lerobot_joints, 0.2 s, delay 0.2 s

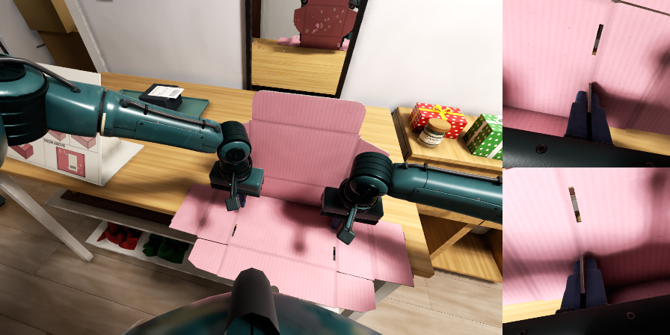R joints 64 51 -84 116 60 -82 79, 414 -206 818, 15 -4 -99, 22 97 0, 3. L joints 96 14 -119 91 90 -59 62, 470 28 833, 11 -3 -99, 25 97 -1, 2. Torso joints 380. Base. Head 0 45. Camera 111 0 1311, 71 0 -71, 0 -100 0
{"right_j1.pos": 63.5, "right_j2.pos": 51.5, "right_j3.pos": -84.2, "right_j4.pos": 115.7, "right_j5.pos": 59.8, "right_j6.pos": -81.8, "right_j7.pos": 78.7, "right_grip.pos": 2, "left_j1.pos": 95.7, "left_j2.pos": 14.0, "left_j3.pos": -118.9, "left_j4.pos": 90.8, "left_j5.pos": 89.7, "left_j6.pos": -59.1, "left_j7.pos": 62.5, "left_grip.pos": 2, "t1.pos": 380.3, "forward.pos": 0.0, "left.pos": 0.0, "turn_left.pos": 0.0, "pan.pos": 0.1, "tilt.pos": 44.9}

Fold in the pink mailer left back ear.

{"right_j1.pos": 62.9, "right_j2.pos": 51.3, "right_j3.pos": -85.9, "right_j4.pos": 113.9, "right_j5.pos": 58.6, "right_j6.pos": -79.1, "right_j7.pos": 78.5, "right_grip.pos": 0, "left_j1.pos": 95.3, "left_j2.pos": 13.5, "left_j3.pos": -118.8, "left_j4.pos": 89.9, "left_j5.pos": 89.7, "left_j6.pos": -58.9, "left_j7.pos": 62.1, "left_grip.pos": 0, "t1.pos": 380.9, "forward.pos": 0.0, "left.pos": 0.0, "turn_left.pos": 0.0, "pan.pos": 0.3, "tilt.pos": 44.8}
